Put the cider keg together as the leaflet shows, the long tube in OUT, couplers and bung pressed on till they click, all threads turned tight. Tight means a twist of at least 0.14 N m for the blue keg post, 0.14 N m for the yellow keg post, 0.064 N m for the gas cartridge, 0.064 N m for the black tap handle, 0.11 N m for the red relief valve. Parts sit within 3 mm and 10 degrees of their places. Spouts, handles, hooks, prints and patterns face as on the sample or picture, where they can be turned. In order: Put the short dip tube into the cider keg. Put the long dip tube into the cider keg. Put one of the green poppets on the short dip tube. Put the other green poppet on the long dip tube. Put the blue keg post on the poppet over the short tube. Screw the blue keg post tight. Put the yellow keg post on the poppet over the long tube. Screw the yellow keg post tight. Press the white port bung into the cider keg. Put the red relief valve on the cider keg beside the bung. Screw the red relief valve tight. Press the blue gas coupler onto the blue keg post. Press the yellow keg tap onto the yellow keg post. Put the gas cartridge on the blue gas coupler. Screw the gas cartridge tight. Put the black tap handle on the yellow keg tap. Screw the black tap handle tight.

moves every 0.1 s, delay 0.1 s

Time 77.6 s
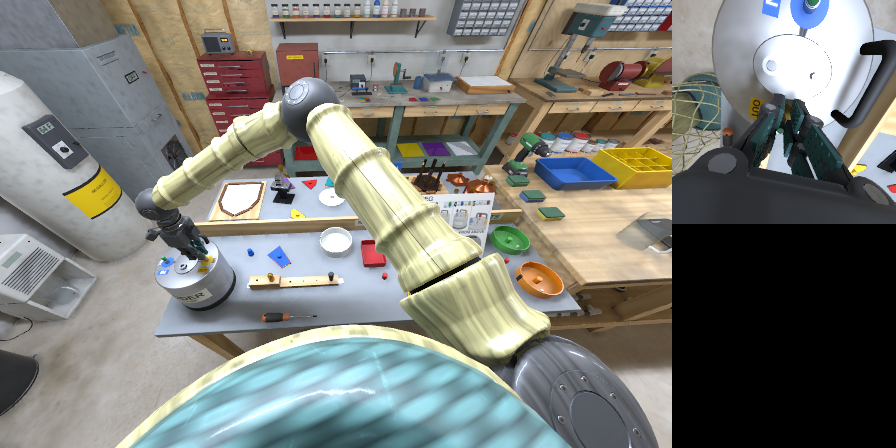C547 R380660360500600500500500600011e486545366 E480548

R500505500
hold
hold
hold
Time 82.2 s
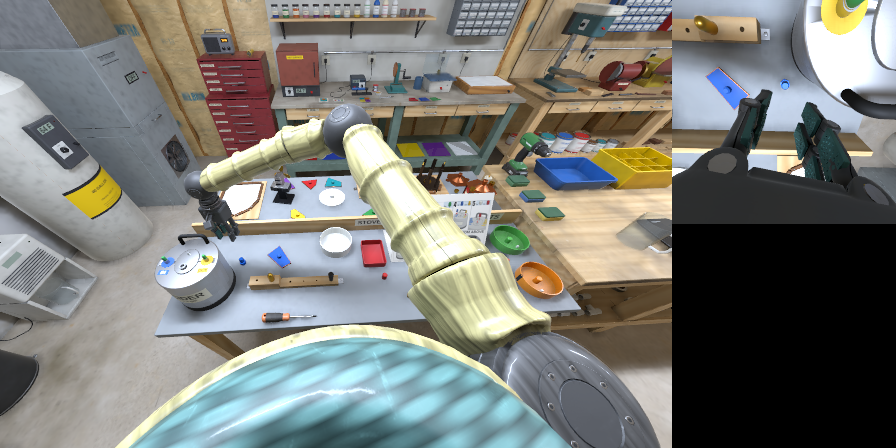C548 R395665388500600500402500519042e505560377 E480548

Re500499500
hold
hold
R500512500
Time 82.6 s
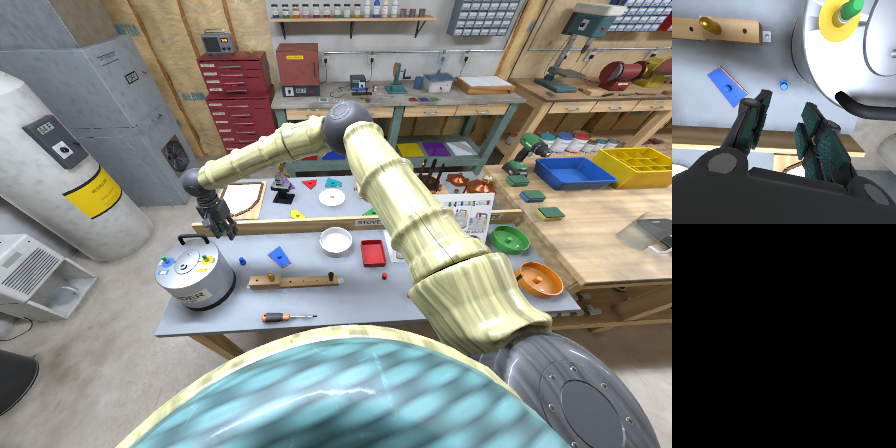C548 R395663388500600500402500517042e506559377 E480548

R500523499
R500529499e495517500
R499530499e495520500
R500531499e493519499
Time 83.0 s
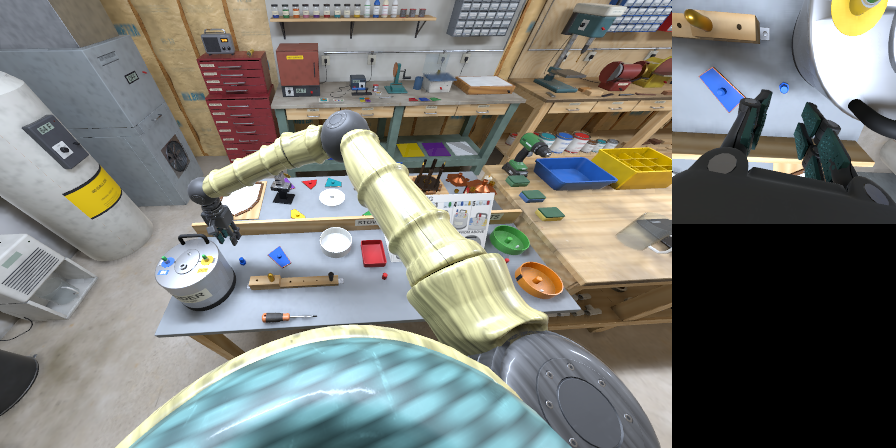C547 R395673387500600499402500517042e504563377 E480548

R500530499e494519499
R500529499e495519499
R500528500e495517499
R500525500
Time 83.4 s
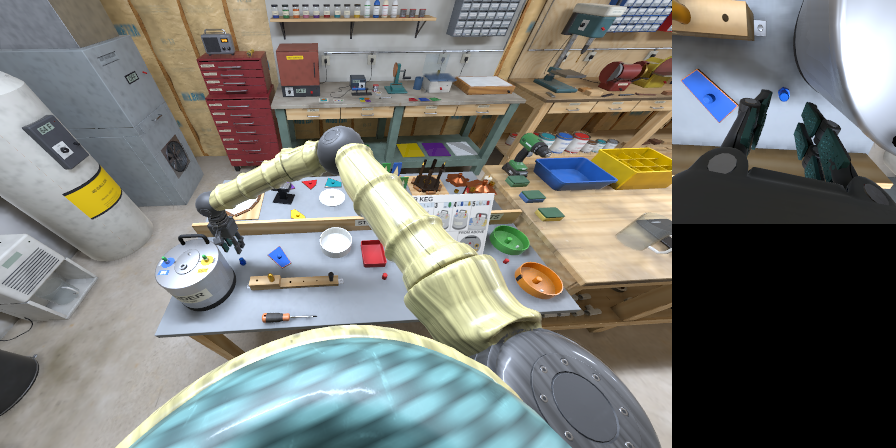C547 R395687387500600499402500517042e501572377 E480548

R500518500
R500509499
hold
R500499500
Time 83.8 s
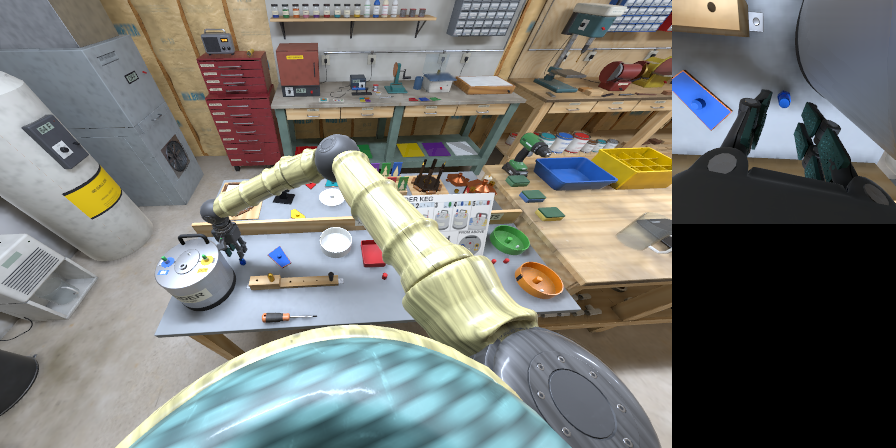C547 R395693387500600500402500517042e500577376 E480548

hold
R500502500
R500510500e498508499
R499520499e497516498
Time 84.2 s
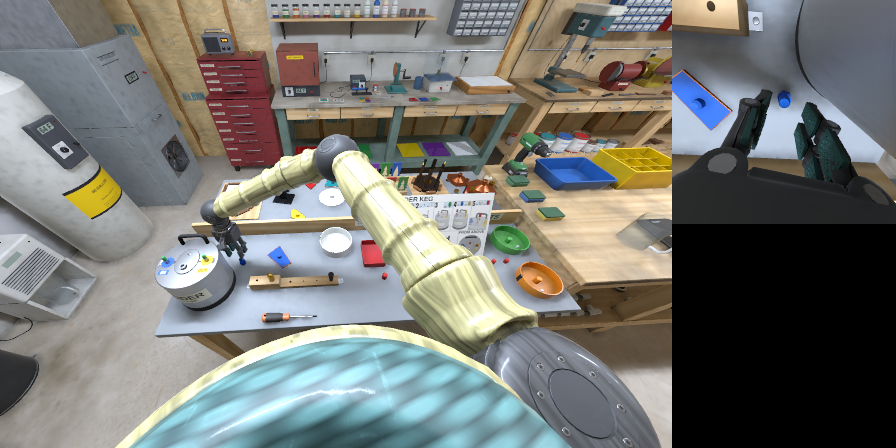C548 R395694387500600500402500517042e500577376 E480548

R499527499e495520497
R500528500e496521497
R500522501
R500518499501500500468
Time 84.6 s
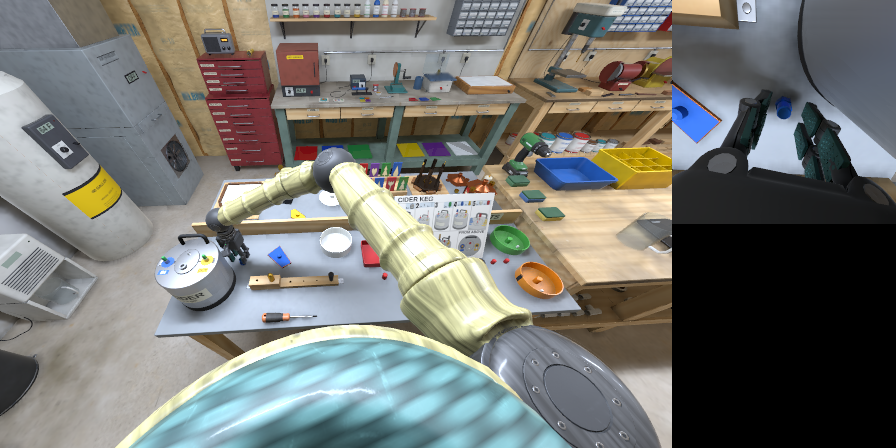C548 R395705387500600499402500518042e498585375 E480548

R500510499
R500505499
hold
hold
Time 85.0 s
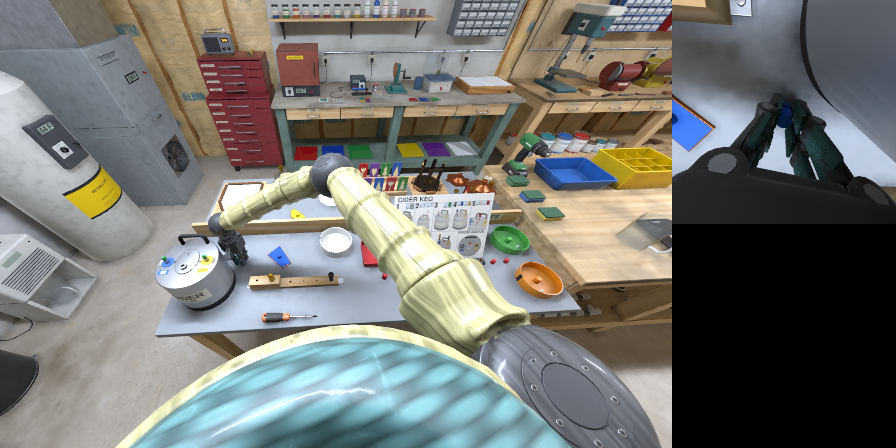C547 R395709387500600500402500518016e496588374 E480548

hold
R500501500500500500493
hold
hold
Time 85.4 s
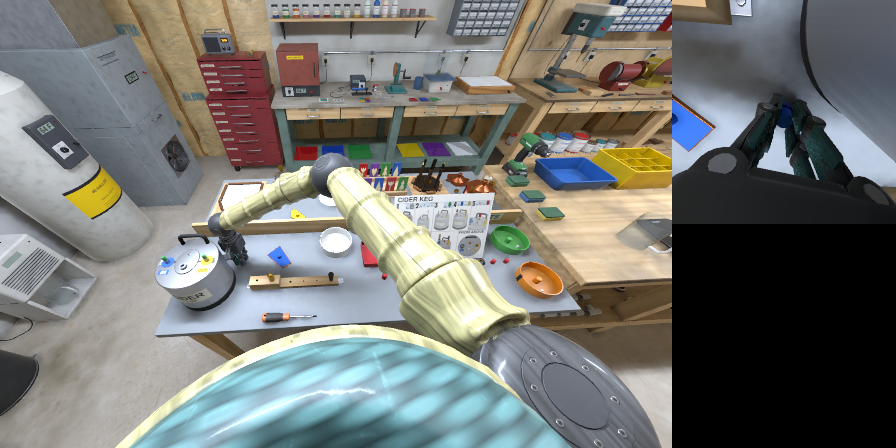C547 R395709387500600500402500518015e496588374 E480548

R500488499500497500500
R500473499500495500500
R500459500500494500500e510475506
R500451499499492500500e511472506
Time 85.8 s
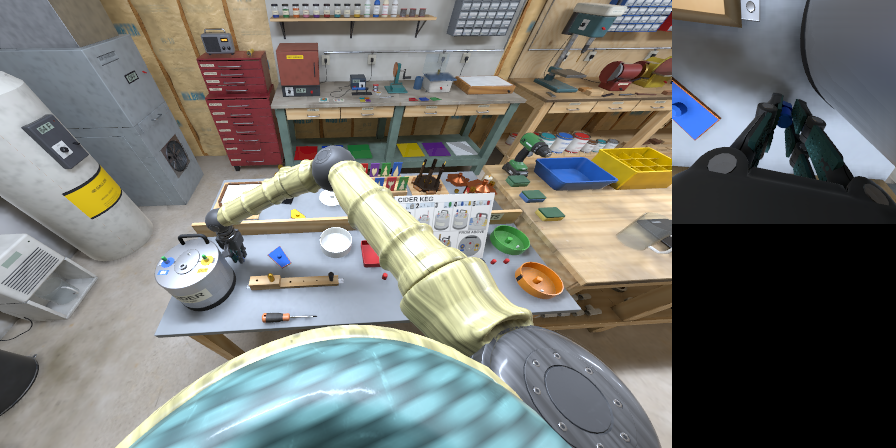C548 R395702387500600500401500513015e497583375 E480548

R501448500499491500500
R500448501500491500500e509469504
R499450499500491499500e510472502
R499448499500491499500e508471501
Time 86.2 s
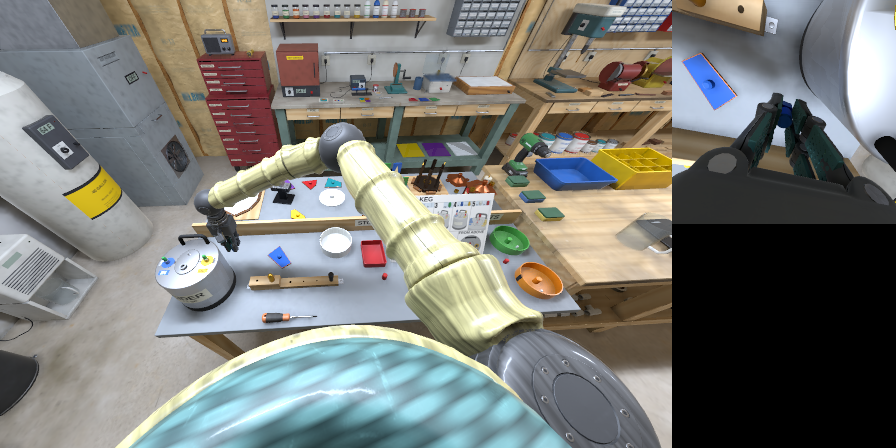C547 R395679387499600500400499499015e502570377 E480548

R498447499500491499500e508471500
R496449497499491500500e506473499
R491452493499491500500e500477497
R484454489500490500500e492478494
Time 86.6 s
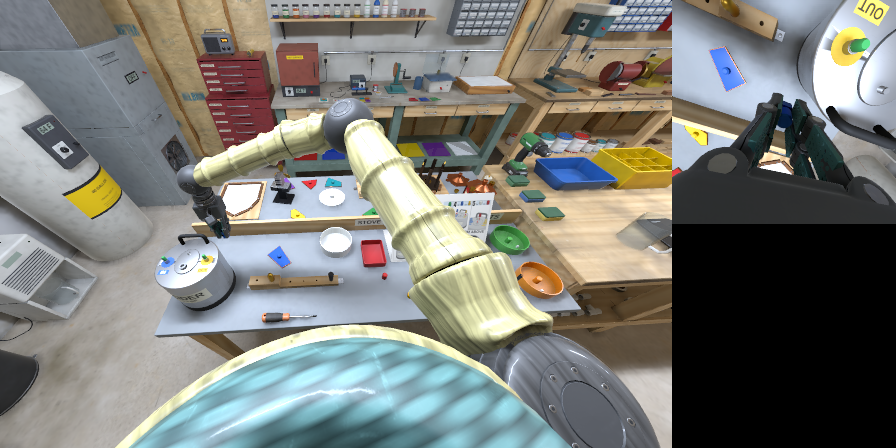C547 R393654386500600500401499483015e506555377 E480548

R473467481500490499500e480488490
R464480474500491499500e469494486
R458492471500491500500e464501484
R457498471500491500500e462505482
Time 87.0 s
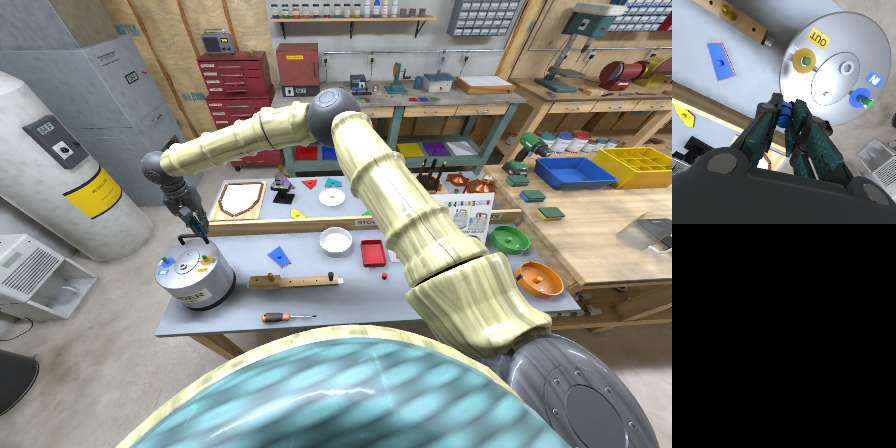C547 R381644377500600500404500471015e498551373 E480548

R459505471500491500500e461511481
R460509471501491501500e463514481
R462512472501491501500e464514480
R466512476500492501500e468514481
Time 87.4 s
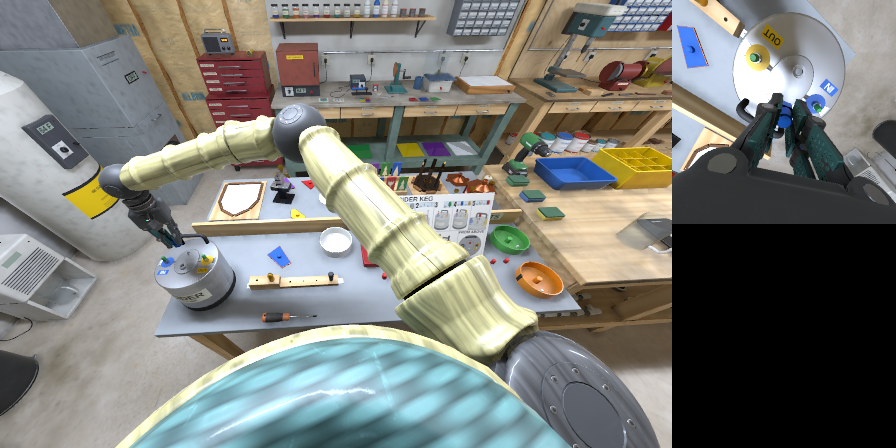C548 R362646364500600500409500458015e480555365 E480548

R473511481500494501500e474513484
R482509486500496501500e481509488
R491504493e490505494
R498501498500499500500e499504499
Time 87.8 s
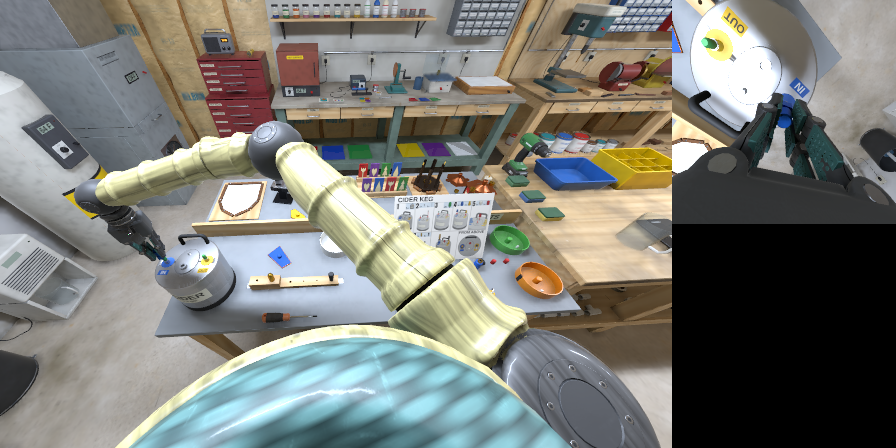C547 R352651357500600500413500450015e469561357 E480548

Re500501500
hold
R499500501
R497502503
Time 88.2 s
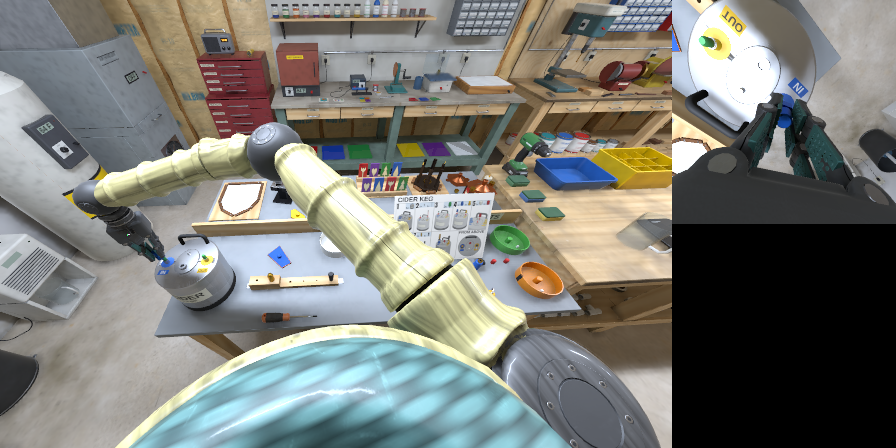C547 R351650357500600500414500450015e468561357 E480548

R496504506
R497510505
R499515502
R500513500
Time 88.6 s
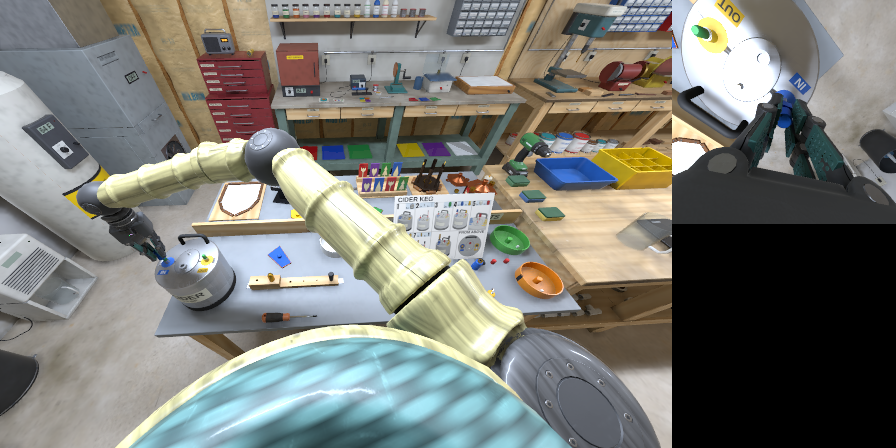C547 R350654358500600499414500450015e466564356 E480548

R500508500
R500504500
hold
hold
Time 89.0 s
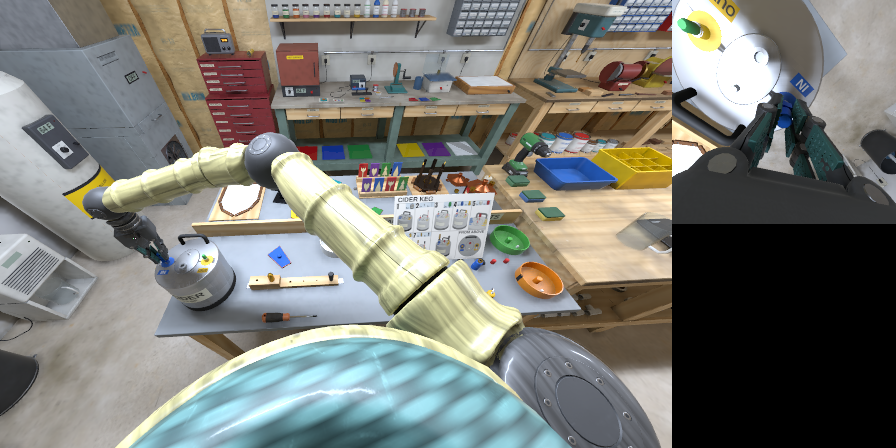C547 R350657359500600500414500450015e466566355 E480548

R501500499
hold
R500500500500497500500
R500501500500492500500e500505501
R500503499501487500500
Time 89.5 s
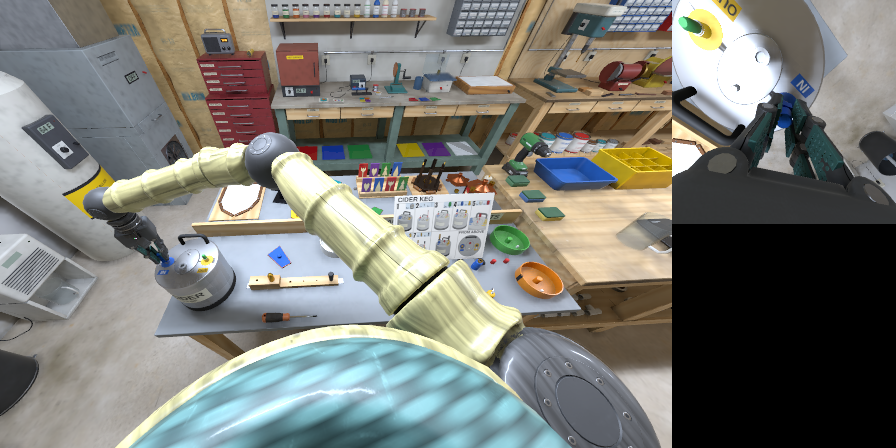C547 R350658359500600500416500447015e466566355 E480548

R500503500501483500500
R500503500500486500500
R500506500
R500507499
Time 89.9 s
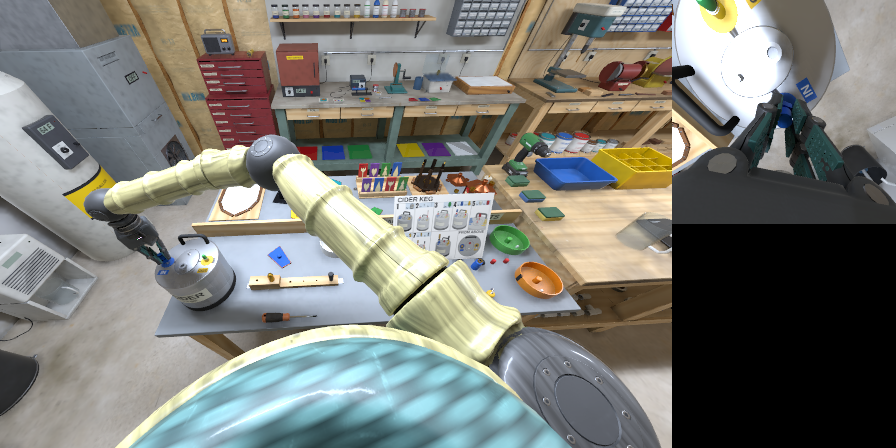C547 R350658359500600500428500431015e466567356 E480548

R500508499
hold
hold
R500503499499507499500e500504500
R500499499499515499500
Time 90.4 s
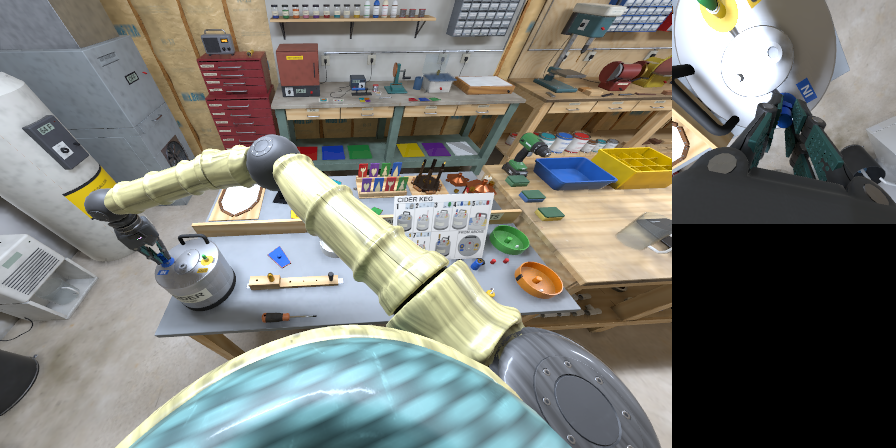C547 R350658359499600501428500431015e466567356 E480548

R500499499500518500500
R500500500500516500500
R500500500500505500500
R500501500500493500500
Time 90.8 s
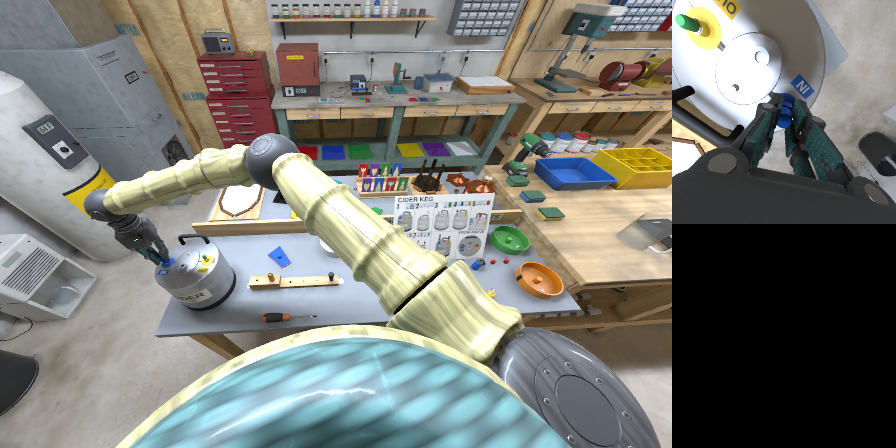C547 R350658358500600500414500449015e466566356 E480548

R500501499500487500500e502506502
R500501499500486500500
R500503500500487500500
R500505500500488500500
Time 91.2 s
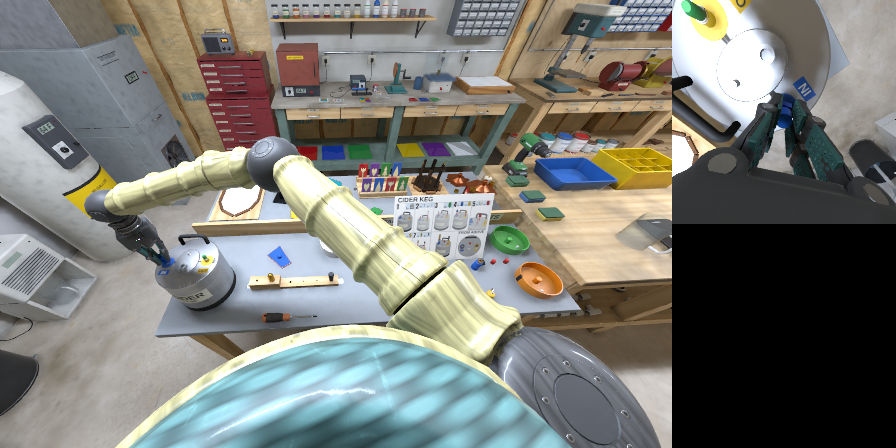C548 R350659358500600500423500437015e466568356 E480548

R500503500500492500500
hold
hold
R501501499500522500500
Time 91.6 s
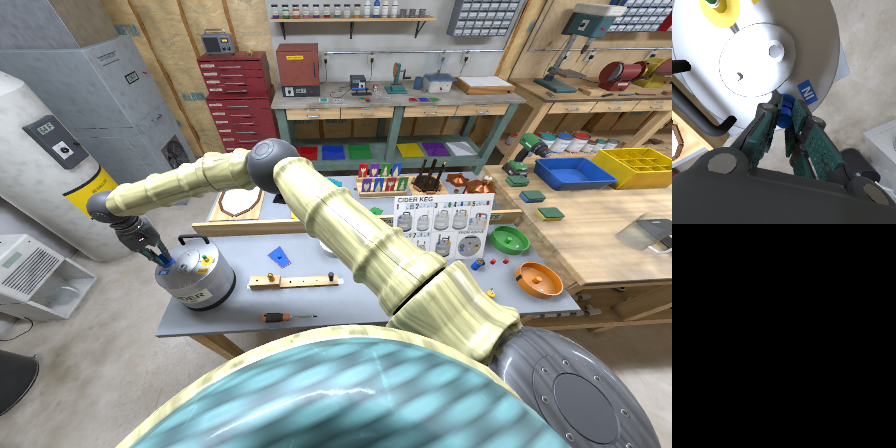C547 R350660359500600500431500428015e466569356 E480548

R501501499500544500500e499496499
R500501499500551500500
R500501499500552500500e498494497
R500501499500553500500
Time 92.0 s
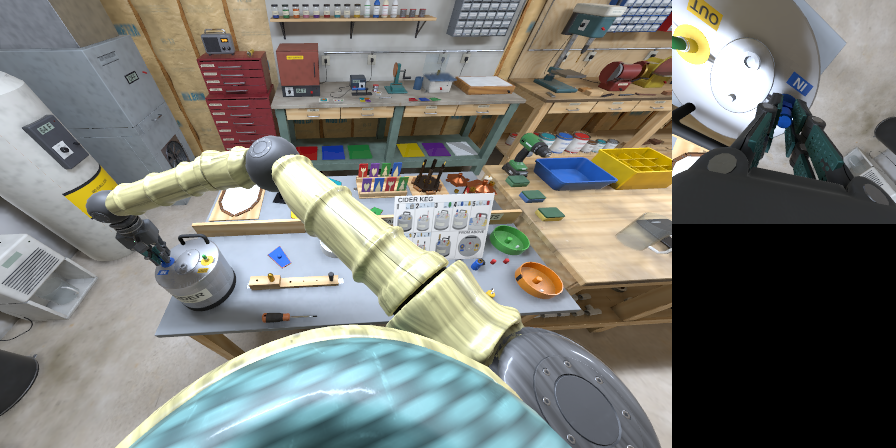C547 R350660358500600500404500472015e465567355 E480548

R500501499499552501500e500493499
R501501499500552501500
R501501499500551500500e498492497
R501501499500551500500
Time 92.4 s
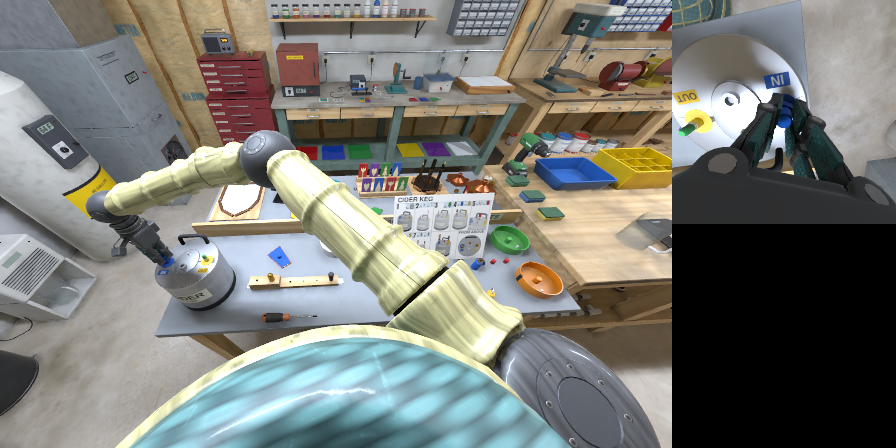C548 R350660358500600500418500558015e464562353 E480548

R500501499500552501500e498492497
R500501499500552501500
R500501499499552501500
R500501499499551500500e497491495
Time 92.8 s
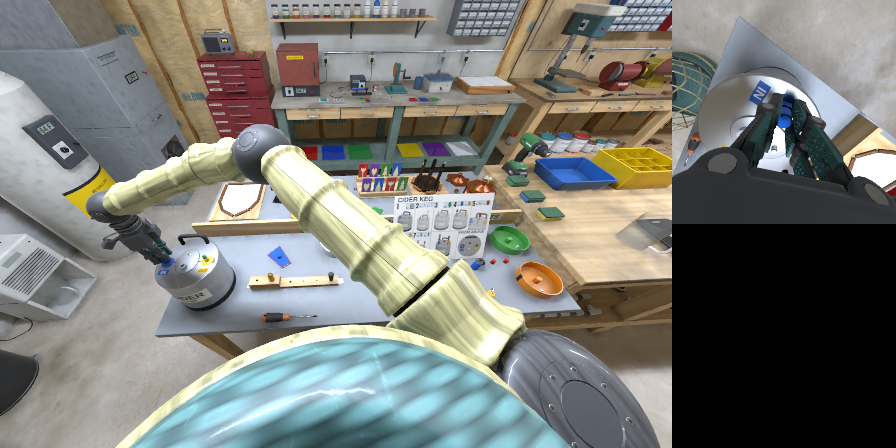C547 R350660359500600500474500597015e462559352 E480548

R500501499500551500500
R501501499500552500500e496490494
R500501499499552500500
R500501499499551501500e496490494
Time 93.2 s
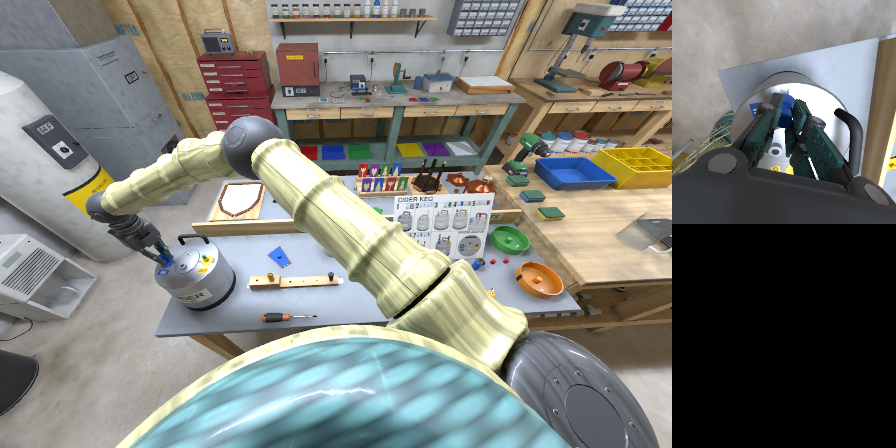C547 R350660359500600500551500586015e460555349 E480548

R500501499500551501500
R500501499500551500500e495489491
R500501499500549500500e499495496
R500501499500547501500e501500501
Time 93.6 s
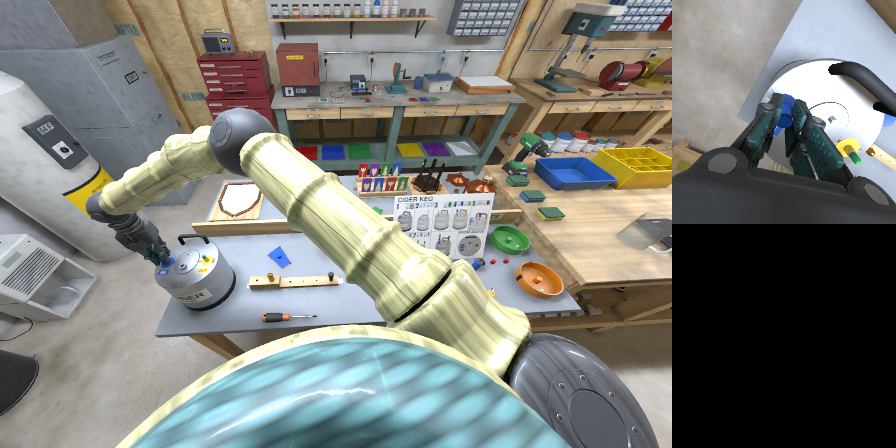C547 R350660359500600500597500526015e458550346 E480548

R500501499500545501500
R500501499500545501500e501500501
R500501499500545501500
R500501499500545501500e502501502
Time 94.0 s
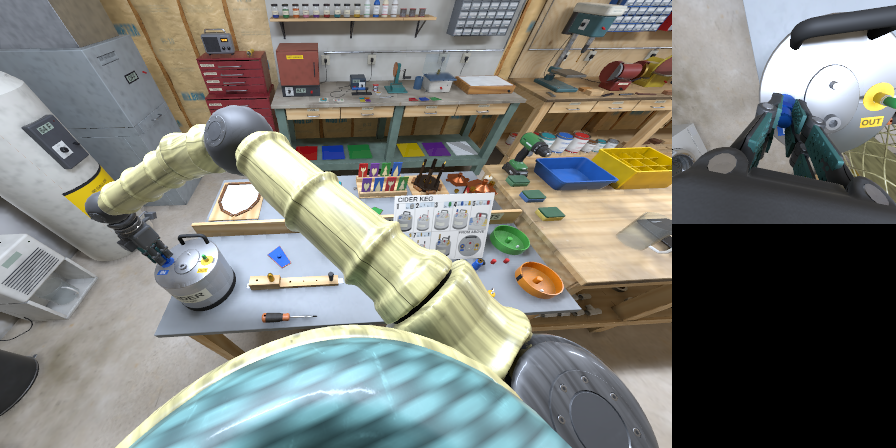C547 R350660359501600500586500449015e457549345 E480548

R500501499500543501511e502503503
R500501499500531501500
R500501499500513501500
R500499500500485500500e509513512
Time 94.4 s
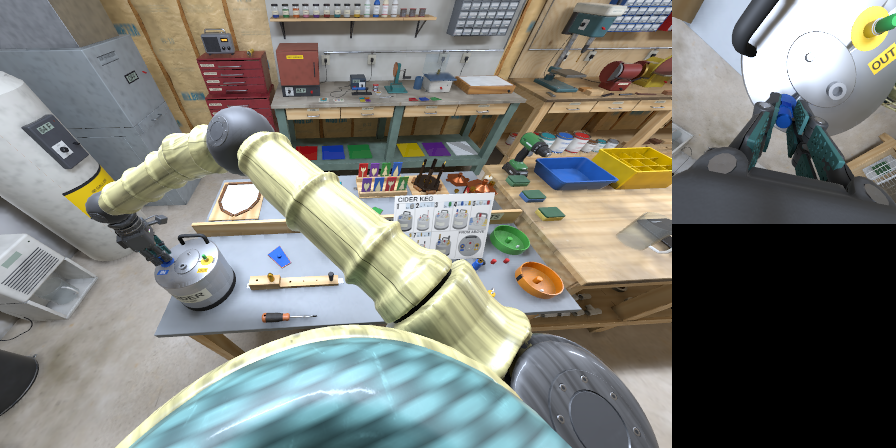C548 R350660358500600500550500413027e457549345 E480548

R501499500500459500500e519536527
R501501501500448500500e522550529
R501501503500446500500e520557524
R500500502500446500500e514546515
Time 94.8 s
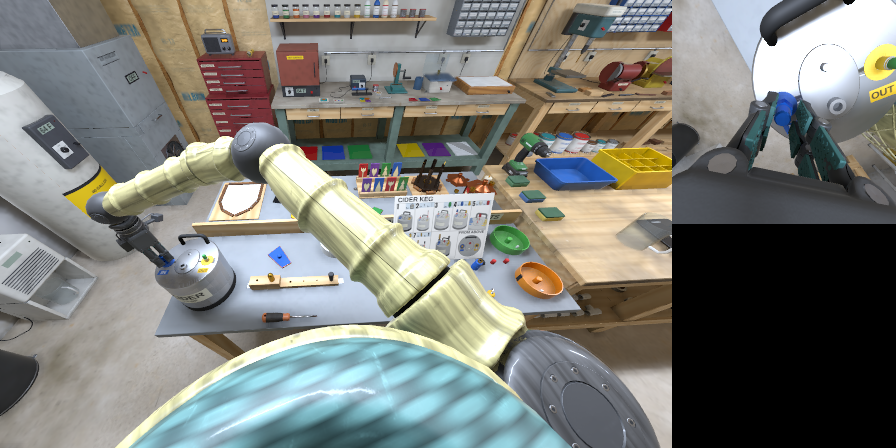C548 R350660358500600500589500455026e465568355 E480548

R500500501501447500500e507524507
R500499500501448500500
R500500500500449500500e501504501
R500500500500450500500
